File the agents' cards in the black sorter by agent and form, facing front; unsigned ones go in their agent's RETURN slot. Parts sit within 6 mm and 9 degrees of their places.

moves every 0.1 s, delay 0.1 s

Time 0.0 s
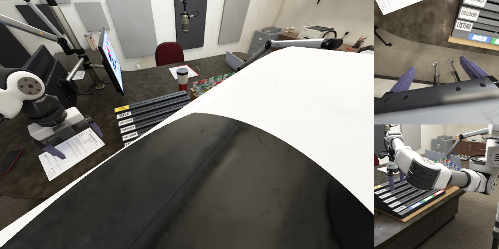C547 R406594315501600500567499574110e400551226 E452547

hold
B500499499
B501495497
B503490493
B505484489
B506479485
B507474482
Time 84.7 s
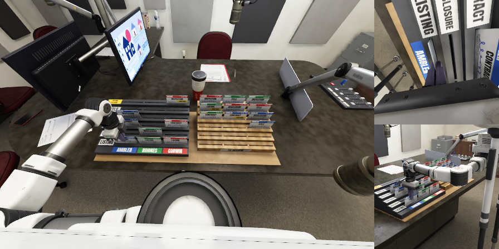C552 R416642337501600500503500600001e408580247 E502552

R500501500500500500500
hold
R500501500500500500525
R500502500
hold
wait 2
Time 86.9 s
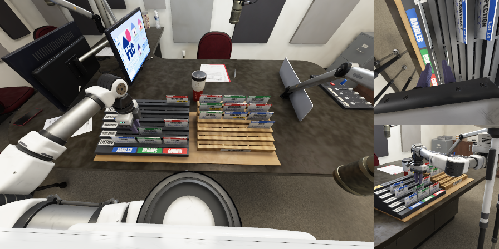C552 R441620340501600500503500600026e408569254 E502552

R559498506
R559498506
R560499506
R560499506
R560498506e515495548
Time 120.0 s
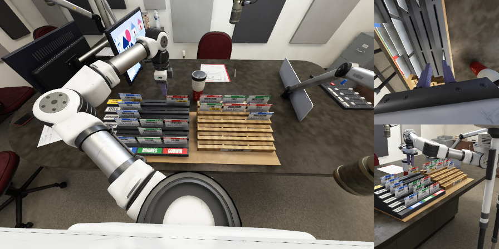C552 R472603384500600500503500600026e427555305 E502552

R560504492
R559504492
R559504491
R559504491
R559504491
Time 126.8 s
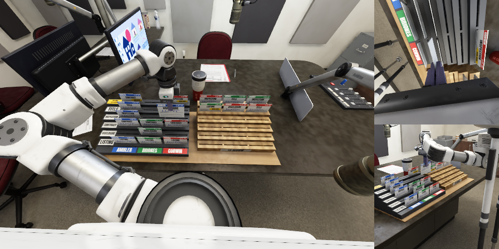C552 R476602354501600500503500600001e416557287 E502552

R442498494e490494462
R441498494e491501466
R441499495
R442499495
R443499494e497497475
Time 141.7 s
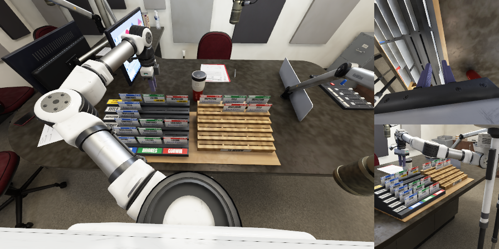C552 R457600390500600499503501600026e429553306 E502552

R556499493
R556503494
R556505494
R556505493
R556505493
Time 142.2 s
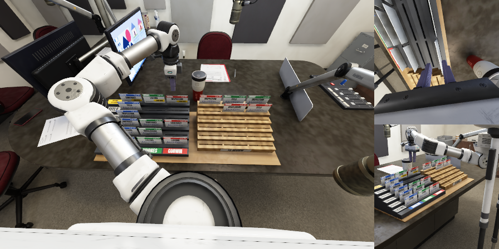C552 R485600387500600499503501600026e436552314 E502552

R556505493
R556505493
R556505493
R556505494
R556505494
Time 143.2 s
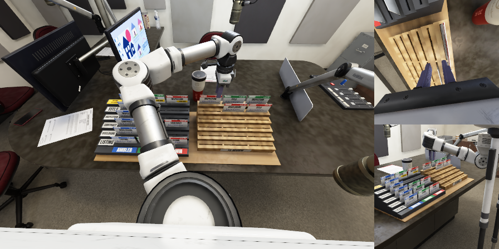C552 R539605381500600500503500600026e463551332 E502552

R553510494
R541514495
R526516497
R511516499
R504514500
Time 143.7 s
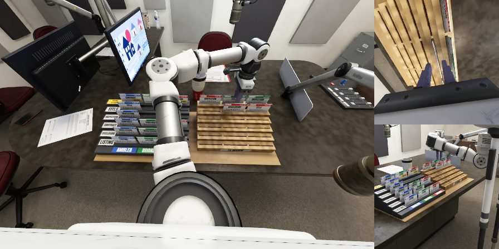C552 R562611378500600500503500600026e480554339 E502552

R500509500
hold
hold
hold
R500508500
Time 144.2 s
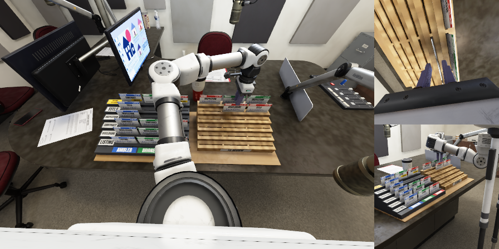C552 R562614378501600500503500600026e480555339 E502552

R500517499
R500522499
R500521500
R500516500
R500510500500500500474
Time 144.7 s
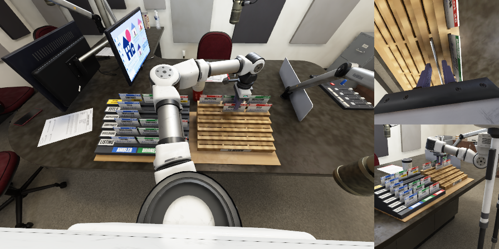C552 R562623378501600500503500600026e480559340 E502552

R500504500
R500502500
R500501500
hold
hold
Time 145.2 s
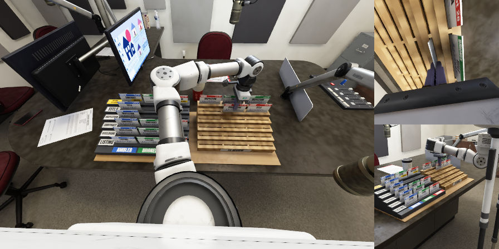C552 R562624378501600500503500600001e480560340 E502552

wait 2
R500491500
R500479500
R500464500
R498455498
R488454495
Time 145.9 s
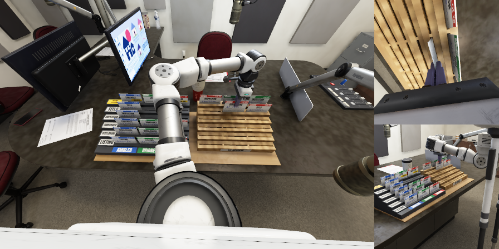C552 R562617378501600500503500600001e480556339 E502552

R476458490
R462469485
R453480482
R447492480
R446500479
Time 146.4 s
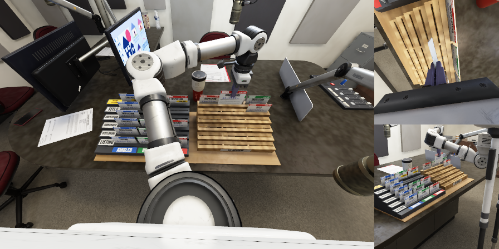C552 R546598371501600500503499600001e462546330 E502552

R445505479
R446508479
R445510479
R446511479
R446513479
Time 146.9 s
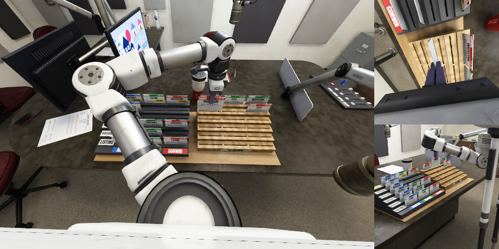C552 R519601361501600501503499600001e437549314 E502552

R447514480
R448517480
R449521481
R453528482
R459534484
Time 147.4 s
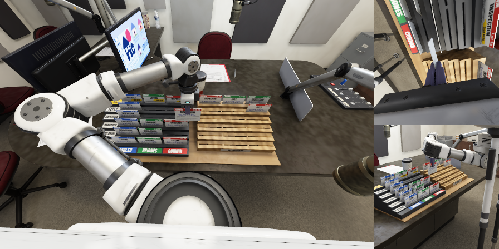C552 R493609351502600501503499600001e419557293 E502552

R471537489
R483537494
R493529498
R498520499
R500509500
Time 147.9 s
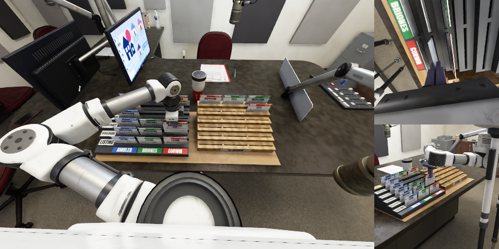C552 R482626346501600500503500600001e414565286 E502552

hold
R500500500
R500500500
hold
R500501500
R500503500
R500505500499500501500
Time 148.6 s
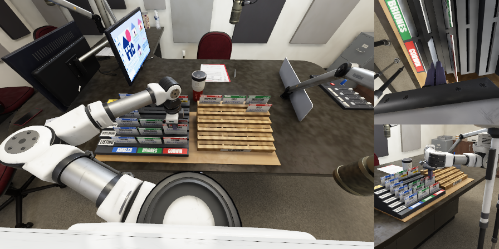C552 R483628346501600500503500600001e414566286 E502552

R500506501
R500508501
R500511500
R500513500
R500514500
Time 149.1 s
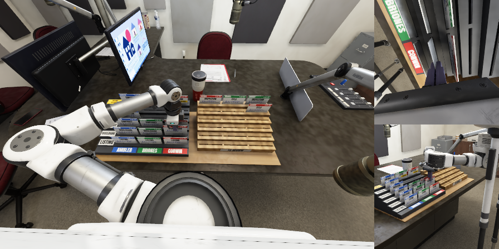C552 R483631346500600499503501600001e415567287 E502552

R500513500
R500511500e499509500
R500507500
hold
hold
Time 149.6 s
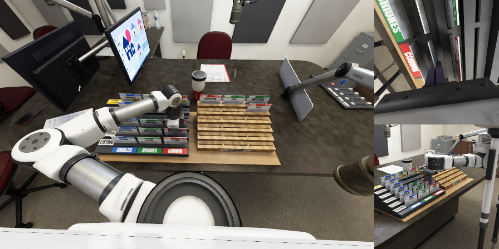C552 R483637346501600499503501600001e414570287 E502552

R500501500500499500525
R500502500
hold
hold
hold
hold
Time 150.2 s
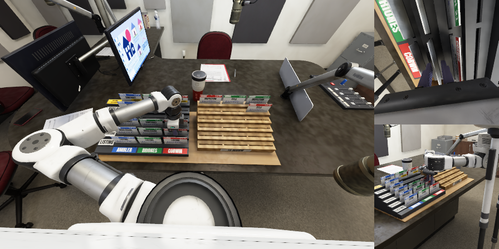C552 R483637346501600499502501600026e414571287 E502552

hold
hold
R500490500
R500478500
R500465500
R503458500
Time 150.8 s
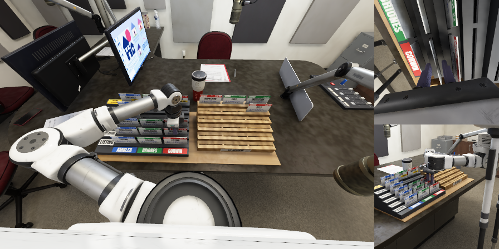C552 R483633346501600499502500600026e415569287 E502552

R514459503
R528466507500501500500
R543478512
R552487514500500500500
R556493515
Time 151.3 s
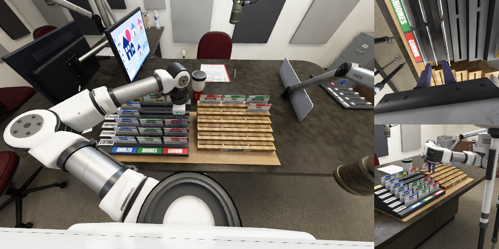C552 R495615350500600500503500600026e423558300 E502552

R557495515
R557495515
R557495516
R556495515
R556495515
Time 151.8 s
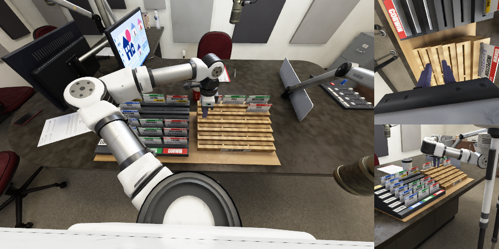C552 R521613357500600499503501600026e439554318 E502552

R557494515501500499500
R557495515
R556495515
R556495515
R557494515
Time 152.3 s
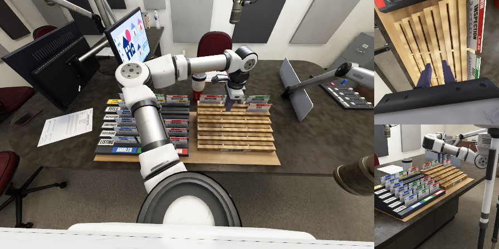C552 R552610365500600499503501600026e469552335 E502552

R557495515
R557494516
R556495516
R556496515
R554499514
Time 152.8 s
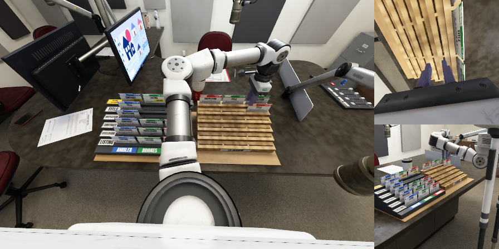C552 R577608372500600499503501600026e493553340 E502552

R541506512
R526513509
R511516505
R504515502
R500509501
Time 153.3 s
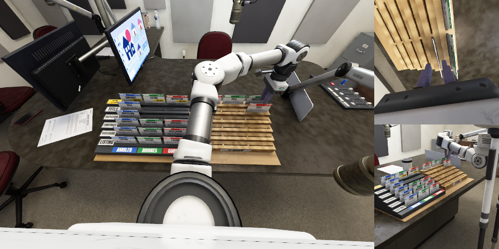C552 R595612377500600500503500600026e513557340 E502552

hold
hold
hold
R500509500
R500517500
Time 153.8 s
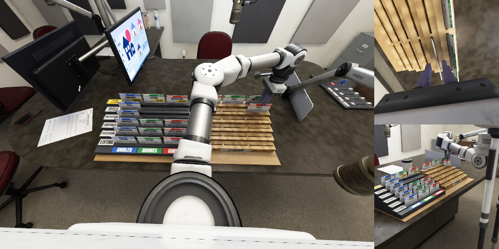C552 R595614377500600500503500600026e513558340 E502552

R500523500501501500500
R500521500
R500517500
R500510501500500500474
R500505500
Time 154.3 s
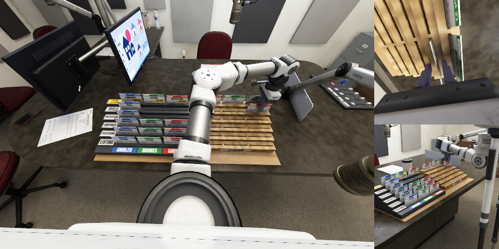C552 R595624377500600501504499600026e512562341 E502552

hold
R500501500
hold
hold
hold
hold
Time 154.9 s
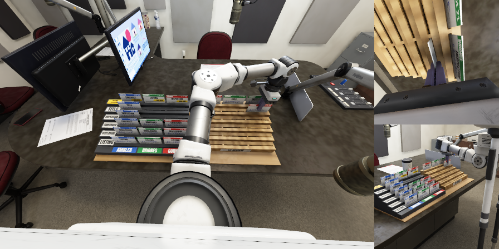C552 R595625377500600501503499600001e512563341 E502552

R500491500
R499479500
R499465500
R496458500
R485459500500500500500
R471464500
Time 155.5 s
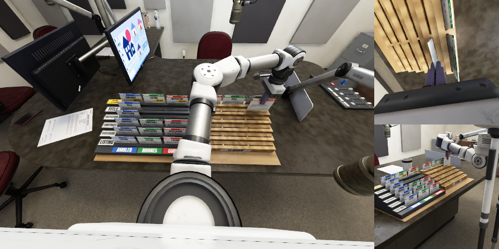C552 R594611377500600501503499600001e510555340 E502552

R457476501
R448486501
R444496501
R443500501
R443502501e448503493
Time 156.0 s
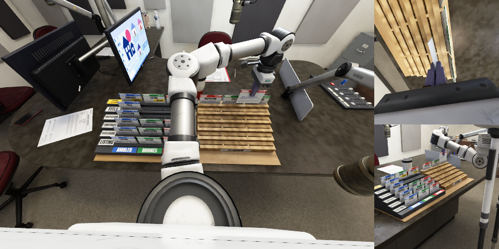C552 R571602377501600501503499600001e486550339 E502552

R443502502
R444502502
R444502501
R443502501
R443502501
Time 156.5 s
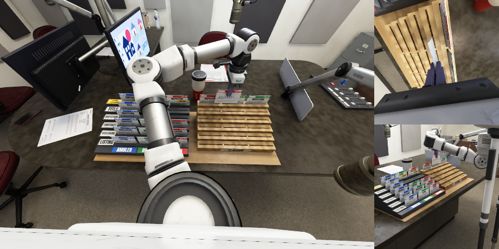C552 R543602378501600501503499600001e462551332 E502552

R443502502
R444502501
R443502501
R444502501
R444503502
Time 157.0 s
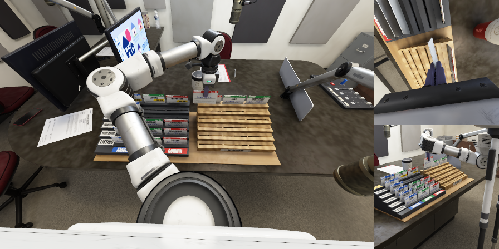C552 R514603379501600501503499600001e442553320 E502552

R444504502
R444507502
R448510502
R461516501
R476520501499500500500
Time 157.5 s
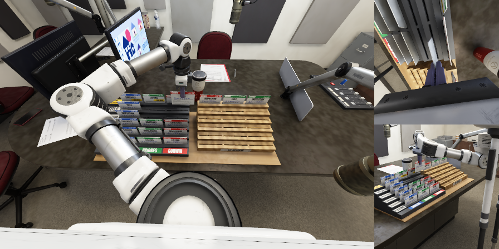C552 R489606379501600501503499600001e431556310 E502552

R490520500
R497516500
R500509500
hold
hold
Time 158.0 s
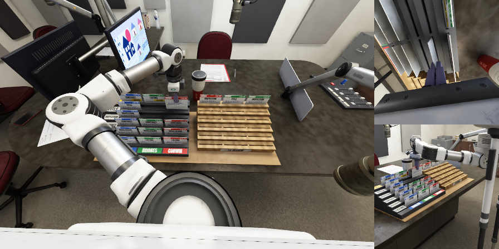C552 R483614379501600500503500600001e428560308 E502552

hold
R500503500500499501500
R501505500
R501507500
R501507500
R500509500
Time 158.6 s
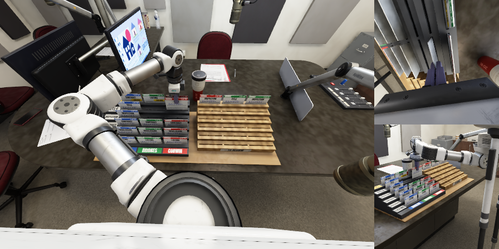C552 R483616379500600500503500600001e428561308 E502552

R500511500
R499514500
R499515500
R500512500
R501509500
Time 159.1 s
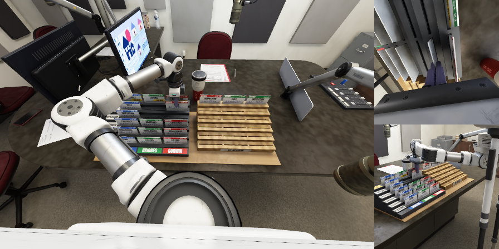C552 R483622379500600500503500600001e427564308 E502552

hold
hold
hold
R500502500500500500525
hold
hold
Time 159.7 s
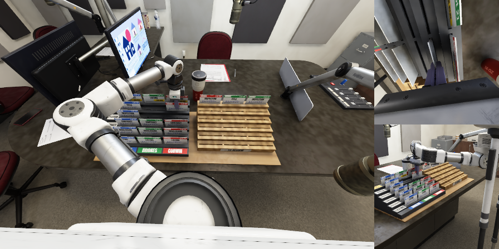C552 R483624379500600500503500600001e427565308 E502552

hold
hold
hold
hold
R500490500
R500478500
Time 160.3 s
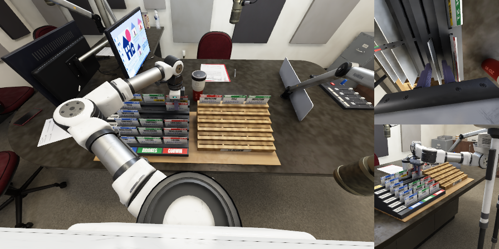C552 R483623379500600500503500600026e427564308 E502552

R500464500
R503457500
R515459503
R530467506
R546480510
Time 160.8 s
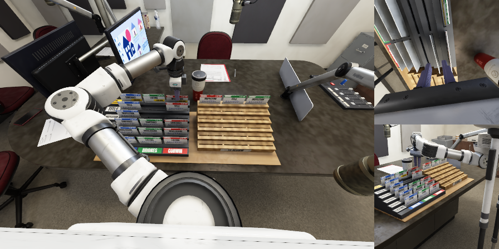C552 R487606380500600500503500600026e430557309 E502552

R554491512
R558497513
R558498512
R558499512
R556502512501500499500
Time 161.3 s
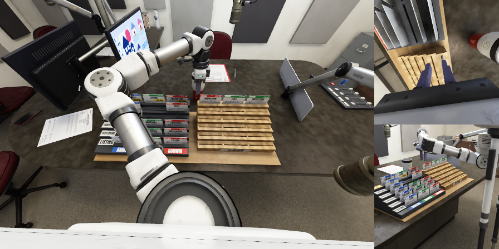C552 R516602387500600499503501600026e450552326 E502552

R543509509
R527515506
R512516504
R504514502
R500509500
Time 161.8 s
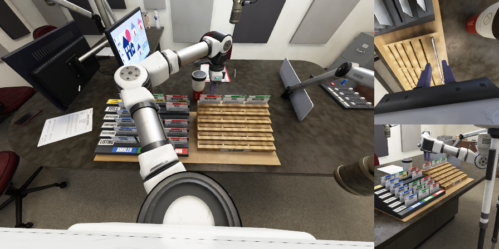C552 R529608390501600500502500600026e460554332 E502552

hold
R500500500
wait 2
R500508500
R500517500
R500523500
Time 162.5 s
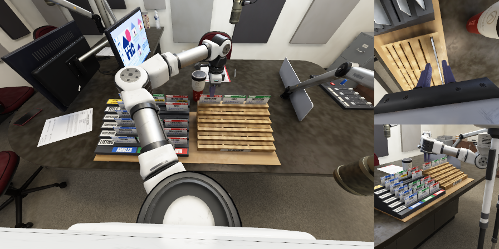C552 R530611390501600500503500600026e459556332 E502552

R500521500
R500516499500501500500
R500510500500501500474
R500505500
R500502500
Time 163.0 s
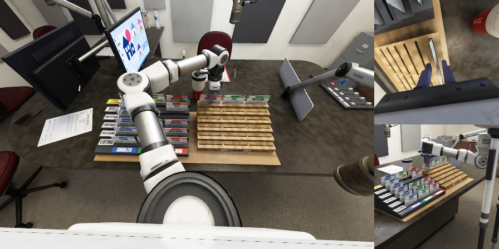C552 R530619390501600500504500600026e458560333 E502552

hold
hold
hold
hold
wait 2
R500490500
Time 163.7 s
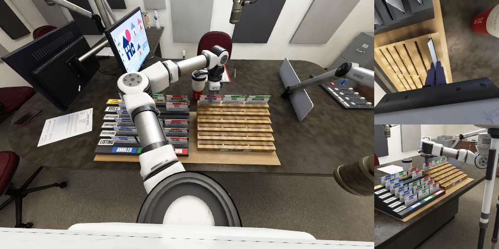C552 R530620389501600500503500600001e458560333 E502552

R500478500
R500463500
R499455499
R490452495
R479456490
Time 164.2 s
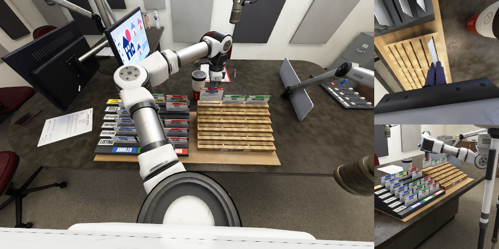C552 R529605389501600500503500600001e459554332 E502552

R464469484
R454484479
R448499477
R447508476499500501500
R447515477
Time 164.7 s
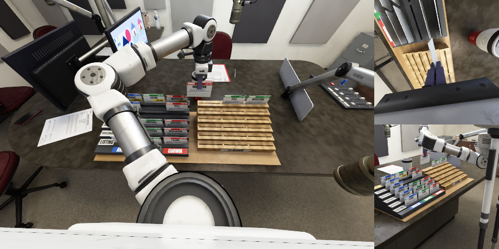C552 R506595379501600501503499600001e441549317 E502552

R449520478
R453528479e464521468
R458535482e469523470
R470539487
R483538493499499500500
